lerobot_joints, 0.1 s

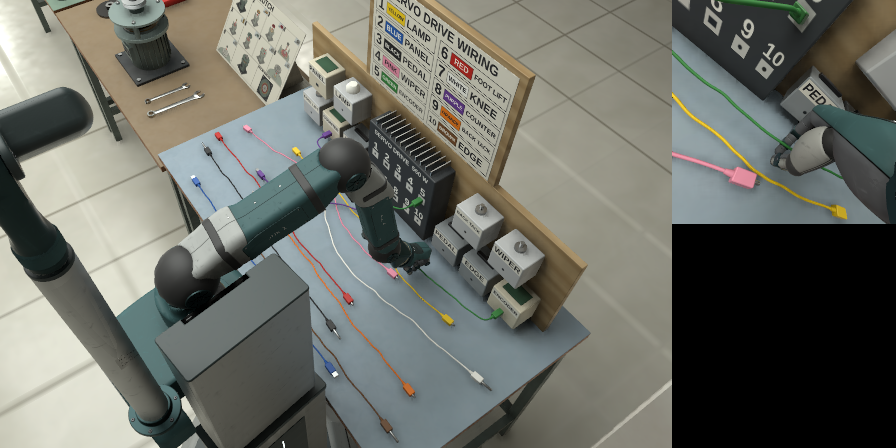R joints 103 63 105 -25 0, -51 -535 826, 0 0 -100, -23 -97 0, 0, tips 15 39 124, 16 54 125, 6 43 73. Torso joints 766. Base. Camera -527 183 2158, 44 -40 -80, -68 -73 0
{"j1.pos": 103.3, "j2.pos": 62.8, "j3.pos": 104.7, "j4.pos": -24.7, "j5.pos": -0.3, "grip.pos": 0, "thumb_x.pos": 15.1, "thumb_y.pos": 38.8, "thumb_z.pos": 124.2, "index_x.pos": 16.5, "index_y.pos": 53.9, "index_z.pos": 125.0, "middle_x.pos": 6.2, "middle_y.pos": 43.4, "middle_z.pos": 72.9, "t1.pos": 766.4, "forward.pos": 0.0, "left.pos": 0.0, "turn_left.pos": 0.0}

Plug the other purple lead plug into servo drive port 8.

{"j1.pos": 103.6, "j2.pos": 61.8, "j3.pos": 107.9, "j4.pos": -26.5, "j5.pos": 0.0, "grip.pos": 0, "thumb_x.pos": 15.2, "thumb_y.pos": 37.4, "thumb_z.pos": 124.4, "index_x.pos": 16.5, "index_y.pos": 55.6, "index_z.pos": 125.7, "middle_x.pos": 6.2, "middle_y.pos": 43.4, "middle_z.pos": 74.8, "t1.pos": 766.4, "forward.pos": 0.0, "left.pos": 0.0, "turn_left.pos": 0.0}
